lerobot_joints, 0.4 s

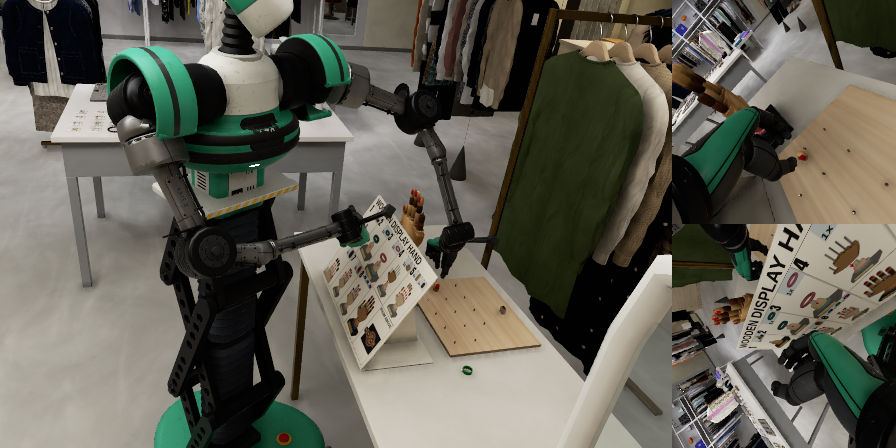R joints 33 2 -82 88 82 -50 89, 125 291 276, -78 63 4, 25 37 -90, 28, tips 15 25 124, 21 69 125, 4 68 125, -12 69 122, -28 71 109. L joints 62 62 -114 75 69 -77 162, 281 532 90, -4 5 -100, 70 -71 -7, 28, tips 15 -25 125, 24 -68 125, 7 -68 125, -10 -40 66, -22 -39 59. Torso joints 454. Base. Camera 909 -697 937, -57 67 -48, 72 69 10
{"right_j1.pos": 33.4, "right_j2.pos": 2.2, "right_j3.pos": -82.4, "right_j4.pos": 87.8, "right_j5.pos": 81.7, "right_j6.pos": -50.1, "right_j7.pos": 89.2, "right_grip.pos": 29, "right_thumb_x.pos": 15.0, "right_thumb_y.pos": 25.3, "right_thumb_z.pos": 124.3, "right_index_x.pos": 21.0, "right_index_y.pos": 68.5, "right_index_z.pos": 125.4, "right_middle_x.pos": 4.1, "right_middle_y.pos": 68.1, "right_middle_z.pos": 124.9, "right_ring_x.pos": -12.4, "right_ring_y.pos": 68.6, "right_ring_z.pos": 121.7, "right_little_x.pos": -27.6, "right_little_y.pos": 70.9, "right_little_z.pos": 109.2, "left_j1.pos": 61.8, "left_j2.pos": 62.2, "left_j3.pos": -114.3, "left_j4.pos": 74.8, "left_j5.pos": 69.1, "left_j6.pos": -76.9, "left_j7.pos": 162.2, "left_grip.pos": 29, "left_thumb_x.pos": 15.2, "left_thumb_y.pos": -25.4, "left_thumb_z.pos": 124.5, "left_index_x.pos": 24.1, "left_index_y.pos": -68.5, "left_index_z.pos": 125.5, "left_middle_x.pos": 6.5, "left_middle_y.pos": -68.0, "left_middle_z.pos": 125.1, "left_ring_x.pos": -9.5, "left_ring_y.pos": -39.8, "left_ring_z.pos": 65.7, "left_little_x.pos": -21.6, "left_little_y.pos": -38.9, "left_little_z.pos": 59.5, "t1.pos": 453.7, "forward.pos": 0.0, "left.pos": 0.0, "turn_left.pos": 0.0}

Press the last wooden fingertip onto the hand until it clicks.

{"right_j1.pos": 33.4, "right_j2.pos": 2.2, "right_j3.pos": -82.4, "right_j4.pos": 87.8, "right_j5.pos": 81.8, "right_j6.pos": -50.2, "right_j7.pos": 89.1, "right_grip.pos": 29, "right_thumb_x.pos": 15.0, "right_thumb_y.pos": 25.1, "right_thumb_z.pos": 124.3, "right_index_x.pos": 20.9, "right_index_y.pos": 68.6, "right_index_z.pos": 125.4, "right_middle_x.pos": 4.1, "right_middle_y.pos": 68.3, "right_middle_z.pos": 125.3, "right_ring_x.pos": -12.5, "right_ring_y.pos": 68.6, "right_ring_z.pos": 121.8, "right_little_x.pos": -27.6, "right_little_y.pos": 71.3, "right_little_z.pos": 109.2, "left_j1.pos": 58.3, "left_j2.pos": 58.2, "left_j3.pos": -113.8, "left_j4.pos": 68.7, "left_j5.pos": 70.5, "left_j6.pos": -74.1, "left_j7.pos": 161.5, "left_grip.pos": 29, "left_thumb_x.pos": 15.3, "left_thumb_y.pos": -25.3, "left_thumb_z.pos": 124.5, "left_index_x.pos": 24.1, "left_index_y.pos": -68.0, "left_index_z.pos": 125.5, "left_middle_x.pos": 6.5, "left_middle_y.pos": -68.1, "left_middle_z.pos": 125.1, "left_ring_x.pos": -9.5, "left_ring_y.pos": -39.8, "left_ring_z.pos": 65.4, "left_little_x.pos": -21.4, "left_little_y.pos": -39.2, "left_little_z.pos": 58.8, "t1.pos": 453.6, "forward.pos": 0.0, "left.pos": 0.0, "turn_left.pos": 0.0}
